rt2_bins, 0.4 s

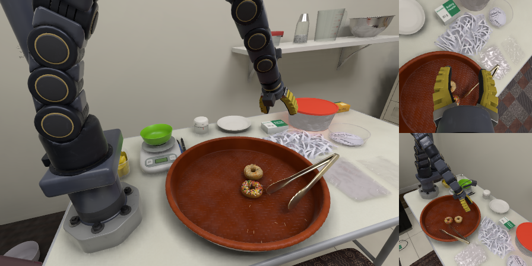R 472 52 195, 50 29 -81, 64 -76 13, 50. Camera 159 -369 395, 19 86 -47, 97 -25 -6

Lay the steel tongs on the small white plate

0 142 82 110 151 117 76 116
